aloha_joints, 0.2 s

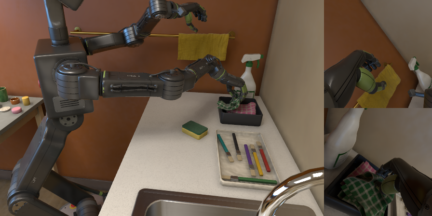R joints 84 14 -82 51 34 -71 72, 741 -180 1008, 22 -11 -97, 86 -46 24, 0, tips 15 45 122, 22 60 126, 4 60 126, -13 55 122, -28 57 109. L joints 97 -5 -59 79 6 -105 61, 596 -39 1325, 65 17 -74, -72 -18 -67, 43, tips 15 -18 124, 21 -76 125, 4 -76 125, -12 -76 122, -27 -79 109. Torso joints 442. Base. Camera 36 -997 1483, 33 82 -46, 93 -37 0
[1.699, -0.082, -1.036, 1.386, 0.103, -1.825, 1.060, 0.45, 0.015, -0.018, 0.124, 0.021, -0.076, 0.125, 0.004, -0.076, 0.125, -0.012, -0.076, 0.122, -0.027, -0.079, 0.109, 1.468, 0.251, -1.436, 0.891, 0.587, -1.239, 1.263, 0.00, 0.015, 0.045, 0.122, 0.022, 0.060, 0.126, 0.004, 0.060, 0.126, -0.013, 0.055, 0.122, -0.028, 0.057, 0.109, 0.442, 0.000, 0.000, 0.000]

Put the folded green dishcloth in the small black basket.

[1.699, -0.082, -1.036, 1.386, 0.103, -1.825, 1.059, 0.45, 0.015, -0.018, 0.124, 0.021, -0.076, 0.125, 0.004, -0.076, 0.125, -0.012, -0.076, 0.122, -0.027, -0.079, 0.109, 1.461, 0.218, -1.439, 0.787, 0.566, -1.167, 1.239, 0.00, 0.017, 0.059, 0.116, 0.021, 0.047, 0.120, 0.004, 0.054, 0.123, -0.013, 0.054, 0.122, -0.028, 0.057, 0.109, 0.442, 0.000, 0.000, 0.000]
